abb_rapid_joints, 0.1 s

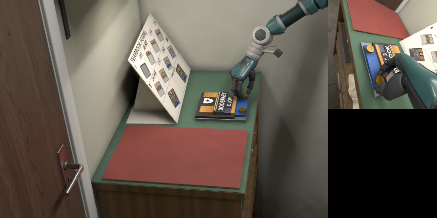R joints 56 101 -88 105 126 -32 -62, 365 -436 42, -1 -1 -100, 79 61 -1, 22, tips 15 28 124, 24 65 126, 7 65 125, -10 40 60, -21 40 54. Torso joints 735. Base. Camera 475 1349 1096, 9 -85 -52, -99 -6 -9
MoveAbsJ [55.8,101.4,-88.1,104.6,126.1,-31.8,-62.1], vmax, fine, tool0;
g_MoveTo 22.3;
Set_thumb [14.7,27.9,123.8];
Set_index [24.3,65.1,125.5];
Set_middle [6.6,65.4,125.1];
Set_ring [-9.6,40.0,60.1];
Set_little [-21.5,39.6,54.5];
Set_torso [734.7];
Set_base [0.0,0.0,0.0];

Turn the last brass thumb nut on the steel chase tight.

MoveAbsJ [58.9,97.6,-88.8,98.1,131.9,-45.0,-80.8], vmax, fine, tool0;
g_MoveTo 25.4;
Set_thumb [14.7,25.9,123.8];
Set_index [23.3,65.1,124.5];
Set_middle [6.6,68.4,125.1];
Set_little [-21.1,39.6,54.6];
Set_base [-0.1,0.1,0.0];
